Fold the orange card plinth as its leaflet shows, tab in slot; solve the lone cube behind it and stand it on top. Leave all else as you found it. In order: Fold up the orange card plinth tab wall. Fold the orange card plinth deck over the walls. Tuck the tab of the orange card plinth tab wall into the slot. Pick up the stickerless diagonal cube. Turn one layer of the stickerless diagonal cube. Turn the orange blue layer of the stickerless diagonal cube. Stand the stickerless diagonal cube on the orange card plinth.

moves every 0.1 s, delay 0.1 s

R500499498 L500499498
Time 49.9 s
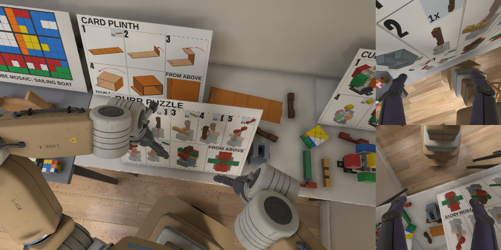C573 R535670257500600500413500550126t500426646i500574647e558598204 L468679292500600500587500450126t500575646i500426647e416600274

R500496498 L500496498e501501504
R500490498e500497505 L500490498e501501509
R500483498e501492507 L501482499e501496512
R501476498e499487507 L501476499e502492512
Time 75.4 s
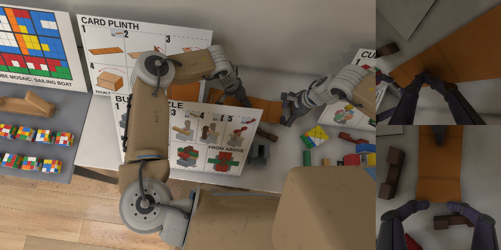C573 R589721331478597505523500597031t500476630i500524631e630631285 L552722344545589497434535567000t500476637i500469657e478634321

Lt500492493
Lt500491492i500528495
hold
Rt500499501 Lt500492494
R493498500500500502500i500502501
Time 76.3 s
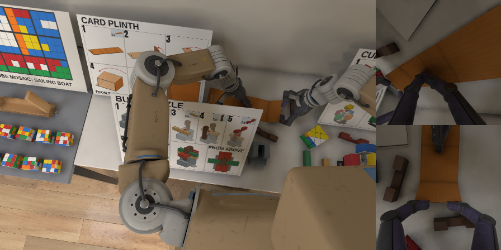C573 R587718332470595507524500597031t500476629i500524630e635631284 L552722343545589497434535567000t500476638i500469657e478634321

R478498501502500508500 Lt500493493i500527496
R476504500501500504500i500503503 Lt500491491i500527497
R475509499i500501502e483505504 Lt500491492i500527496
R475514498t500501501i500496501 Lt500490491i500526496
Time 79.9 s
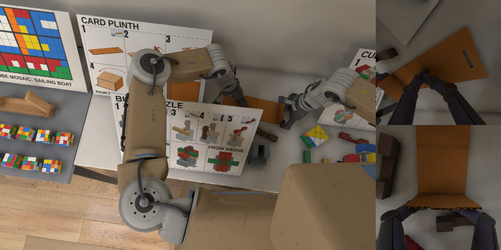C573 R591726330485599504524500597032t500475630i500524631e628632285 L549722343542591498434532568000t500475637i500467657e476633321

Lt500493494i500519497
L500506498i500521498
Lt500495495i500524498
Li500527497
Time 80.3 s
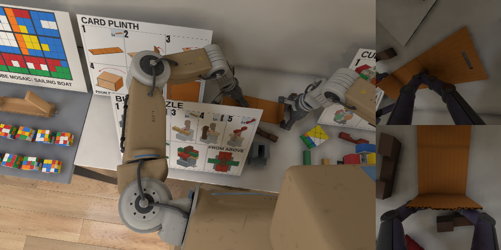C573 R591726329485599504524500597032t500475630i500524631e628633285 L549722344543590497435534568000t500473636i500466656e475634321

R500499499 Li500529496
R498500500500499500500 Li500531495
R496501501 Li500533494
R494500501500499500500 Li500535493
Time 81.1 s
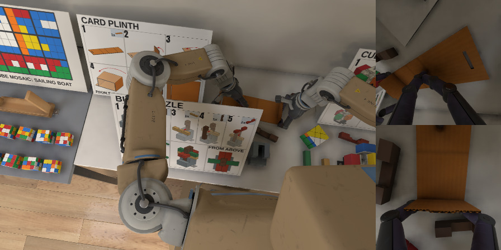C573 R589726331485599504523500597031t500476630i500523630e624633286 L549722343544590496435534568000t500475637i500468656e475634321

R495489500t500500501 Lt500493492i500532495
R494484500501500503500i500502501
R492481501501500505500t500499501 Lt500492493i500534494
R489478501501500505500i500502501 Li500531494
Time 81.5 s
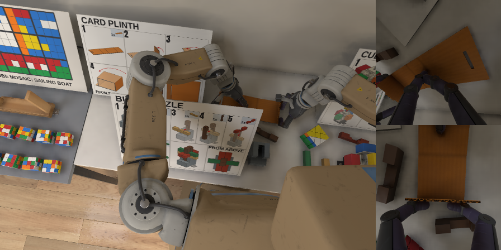C573 R588723331484599504523500597031t500476630i500524630e626631286 L549722343544590496435534568000t500476637i500469657e475634321

R486477502501500506500 Lt500491493i500532494
R482477502502500509500 Li500532493
R479479503502500511500 Lt500489490i500531494
R475481504503500513500 Lt500492493i500532493
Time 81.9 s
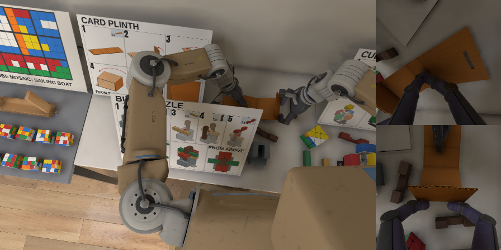C573 R584714332476597506523500597032t500476630i500524630e630628285 L549722343544590496435534568000t500476638i500469657e475634321

R472485505503500512500 Lt500491492i500532494
R469490505502500509500t500499502e493502500 Li500531495
R471495505501500506500i500502503e486501502 Lt500489489i500533494
R482500502 Lt500492493i500531494
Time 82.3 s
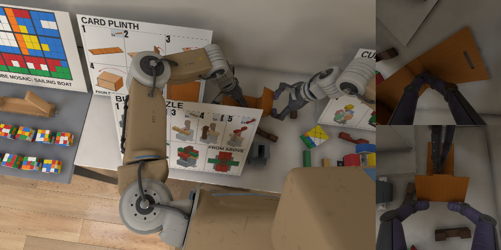C573 R574706334461592510523499597032t500476629i500524629e632627285 L549722343543590496435534568000t500476638i500469657e475634321

Li500532494
Rt500499503 Lt500491492
Ri500502504 Lt500492494i500532493
R502506498
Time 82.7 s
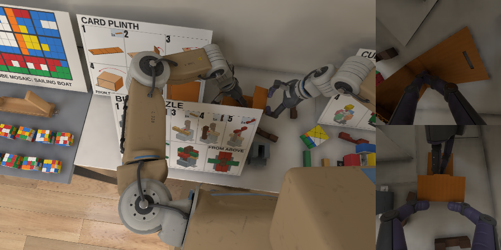C573 R570705335459591510523500597032t500476629i500524629e630627285 L549722343544590496435534568000t500476638i500469657e475634321

R512510496499500499500t500498503 Lt500491493i500532493
R521515494499500498500t500498503i500502504 Li500531494
R524519493 Lt500489490i500533493
R522520493500500500500 Lt500492493
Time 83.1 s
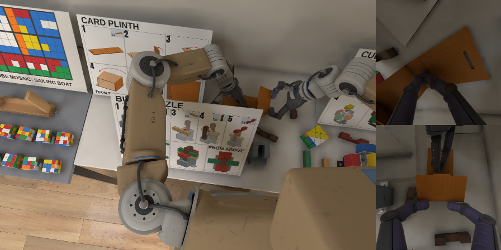C573 R575706334460591510523500597032t500475629i500524630e634627285 L549722343544590496435534568000t500476638i500469657e475634321

R518521494500500502500 Lt500492492i500531495
R515520494501500505500t500499503i500503504 L501506499t500490489i500533494
R514521494502500510500t500499503 L506504497t500491491e512498501
R513523495503500515500 L512502496i500531495
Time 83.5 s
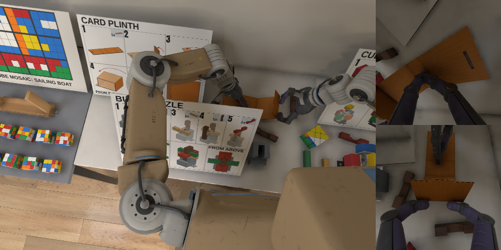C573 R584713332458590510523500597031t500475630i500523631e642632281 L549722343543590496435534568000t500476637i500469657e475634321

R507522497504500518500i500503502 L519502494t500490492i500532494
R502518498505500519500i500503501 L522502493t500492493i500529495
R502513498504500517500t500500499i500500498 L522502492t500491491i500527496
R504509497504500514500t500501497i500498497 L521503492t500489490i500529496
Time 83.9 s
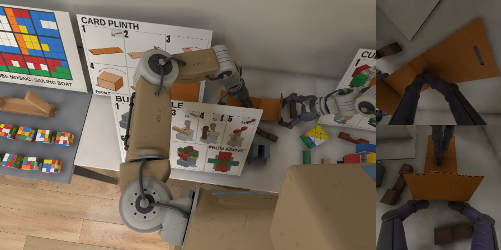C573 R586722331438577514523500597035t500474633i500526634e652644275 L555722342543590497434533568000t500477638i500471657e481633321

R503505498 L518503493t500489490i500531496
R502503498501501503500 L513501495t500491492i500530494
L505496497i500519497
L498491499t500488491i500509499
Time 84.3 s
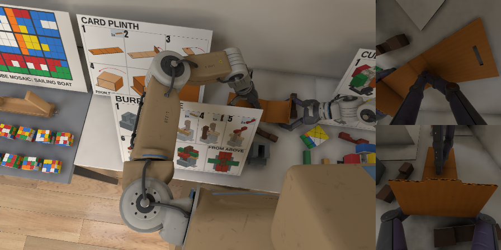C573 R587725331429568517523500597032t500475630i500524631e654649271 L562722340542591497434533568000t500480640i500471658e487634321

L492487500501499499500t500487490i500510499
L484487501t500489491i500511499
L473491503500499500500
L467498504t500492493i500513498
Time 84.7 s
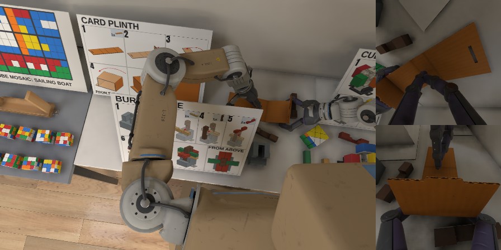C573 R588725331429568517523500597032t500475630i500524631e655650271 L559718341543590498434532567000t500477638i500467657e483631321

L468506505
L474511504500500499500i500513498
L484512502t500491493i500515498
L494511500t500491493i500516498
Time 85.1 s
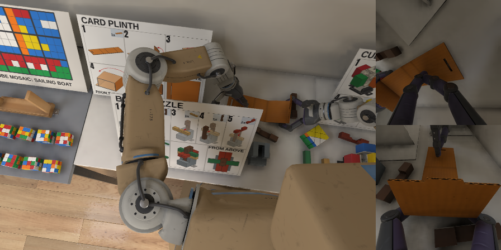C573 R587725331429568517523500597032t500475630i500524631e655650271 L547720343543590498433533567000t500476637i500468657e473632321

L499509499t500490491i500513499
L499508498t500493493
Li500520497
Lt500493494i500520498
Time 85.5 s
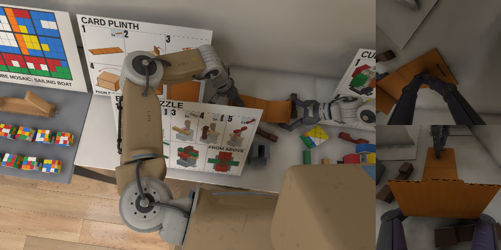C573 R587725331429568517523500597032t500475630i500524631e655650271 L545722344544590498434534567000t500474636i500467656e471634320

Lt500494495i500523497
Li500525497
R498498499 Lt500493494i500527496
R495499499500501500500 Lt500493494i500534493
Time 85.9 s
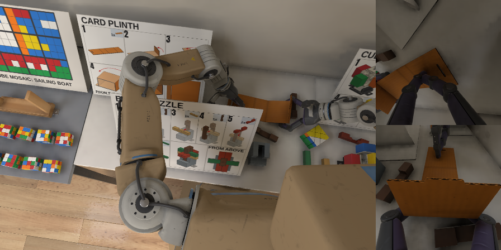C573 R587725331429568517523500597032t500475630i500524631e654650271 L545722344545589497434535567000t500475637i500467656e471634320

R491499500 Lt500492494i500533494
R488499501500501500500 Lt500494495i500534493
R486499502 L499507498501500503500t500494494i500536493
R487500502 Lt500492493
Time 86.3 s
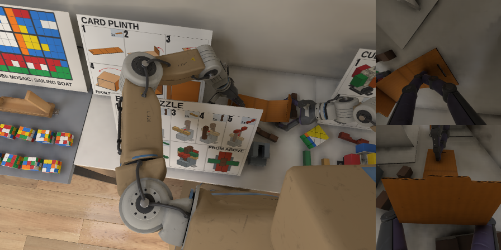C573 R584725331429568518524500597032t500475630i500524631e653650272 L545722344545589497434535567000t500475637i500468656e471634320

R487500502e490499506 Lt500494494i500534494
R488498502 Li500533494
R490495502 Lt500492491
R492490501500500499500 Lt500493493i500534494
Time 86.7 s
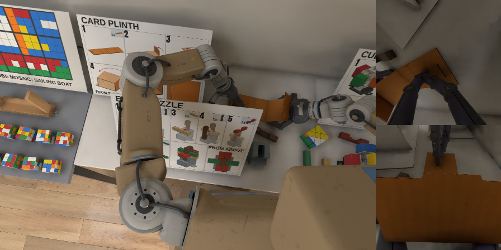C573 R579725333429568518525500597032t500476630i500524630e650650274 L545722344545589497435536567000t500476637i500469657e471634320

R493486501500500497500 Lt500492493i500532495
R492484501499500494500 Lt500492493i500533494
R491482501498500492500 Lt500491492i500532494
R489482502498500491500t500500501 Lt500492494
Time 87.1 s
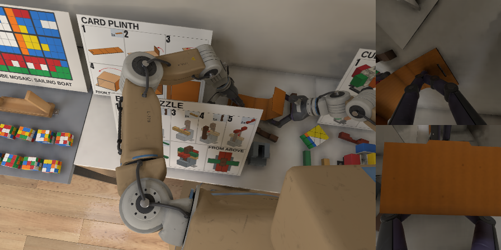C573 R576720333433573517525500597032t500476630i500524631e649647275 L545722344545589497435536567000t500477638i500469657e471634320

R489484502498500491500 Li500532493
R487485502497500490500 Lt500490492
R485487503497500490500t500499501
R483490503498500491500 Lt500493493i500531494
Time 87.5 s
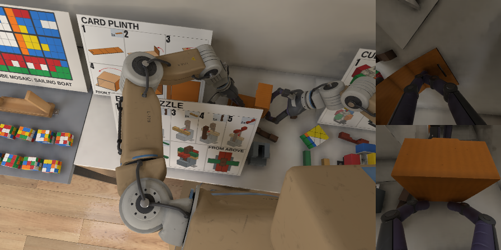C573 R572715334443581514525500597031t500476630i500524631e643640280 L545722344545589497435536567000t500476638i500469657e471634320

R485492503499500493500 Lt500493493i500534494
R490495501499500496500 Lt500491492i500532495
R499499499500501500500 Lt500493494i500533494
R512505496501501505500t500499500 Lt500492493i500532494
